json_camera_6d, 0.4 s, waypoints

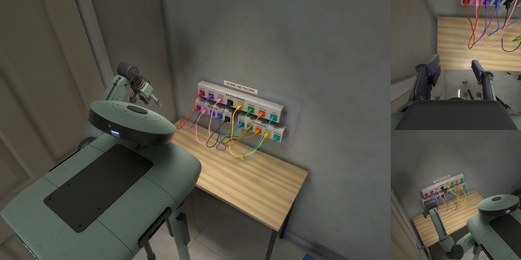R -213 -140 1304, 30 45 84, 82 33 -47, 70. Base. Camera 1123, -6 -76 -65
{"arm": {"position": [-0.213, -0.140, 1.304], "rotation": [0.488, -0.830, 0.270, 0.819, 0.329, -0.470], "gripper": 0.070}, "base": [0.000, 0.000, 0.000]}

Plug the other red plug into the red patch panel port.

{"arm": {"position": [-0.216, -0.140, 1.304], "rotation": [0.490, -0.827, 0.275, 0.819, 0.328, -0.471], "gripper": 0.070}, "base": [0.000, 0.000, 0.000]}
